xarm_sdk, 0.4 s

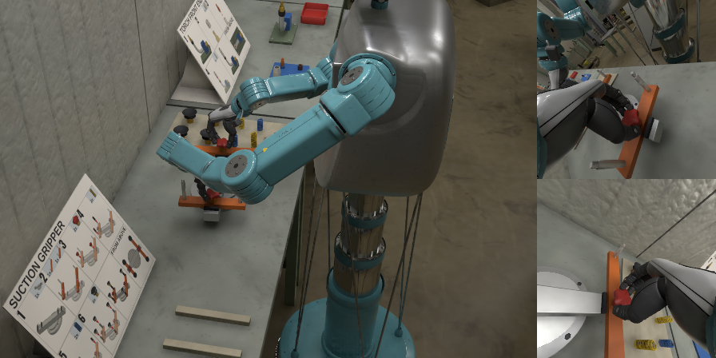R 429 -131 942, 0 1 -100, 91 -42 0, 31, tips 15 24 124, 24 69 125, 6 70 125. L 406 97 941, 0 -1 -100, 51 86 0, 30, tips 16 -24 124, 24 -69 125, 6 -69 125. Base. Camera 20 1511 2167, 13 -77 -63, -99 -17 1
right.set_servo_cartesian([428.7, -130.8, 942.2, -179.9, -0.7, 65.0])
right.set_gripper_position(270)
right.move_thumb(14.9, 23.9, 124.0)
right.move_index(23.7, 69.3, 125.2)
right.move_middle(5.7, 69.5, 124.5)
left.set_servo_cartesian([406.0, 97.1, 941.1, -179.8, 0.5, 149.4])
left.set_gripper_position(269)
left.move_thumb(15.6, -24.0, 124.2)
left.move_index(24.0, -69.4, 125.2)
left.move_middle(6.2, -69.4, 125.1)
base.move(0.0, 0.0, 0.0)

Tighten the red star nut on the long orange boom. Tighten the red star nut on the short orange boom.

right.set_servo_cartesian([428.6, -132.5, 941.3, -180.2, 0.0, 62.3])
right.set_gripper_position(135)
right.move_thumb(15.8, 38.8, 120.0)
right.move_index(22.7, 62.2, 123.3)
right.move_middle(5.7, 63.4, 122.5)
left.set_servo_cartesian([405.3, 96.5, 941.8, -179.9, 0.4, 146.8])
left.set_gripper_position(135)
left.move_thumb(16.4, -38.9, 121.1)
left.move_index(23.1, -62.1, 124.1)
left.move_middle(6.2, -62.2, 123.0)
